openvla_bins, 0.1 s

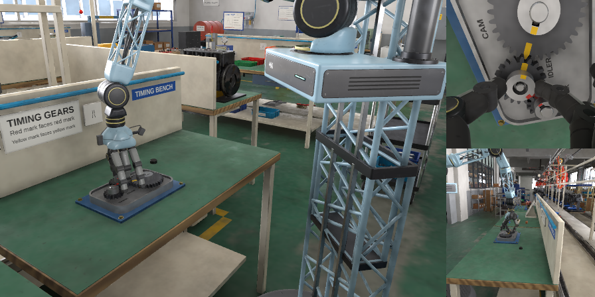R -350 89 1210, -2 94 35, 64 28 -72, 33, tips 0 -29 175, 30 96 176, 0 27 177, -30 96 176. Camera 1416, 2 -94 -35

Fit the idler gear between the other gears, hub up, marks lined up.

128 130 129 128 128 128 30 128 128 128 128 128 128 128 128 128 128 128 128
